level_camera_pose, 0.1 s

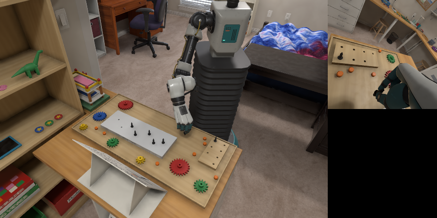R 112 782 758, 0 100 -1, 38 -1 -93, 0, tips 15 39 124, 16 57 125, 7 44 66, -10 41 58, -21 40 53. Base. Camera 886, 1 65 76, 100 -1 0
R528696439500600499538499407000t500500500i500500500m500500500r500500500l500500500 B500500500

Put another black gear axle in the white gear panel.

R514696443500600498534498406000t502511496i502490497m500500498r500501498
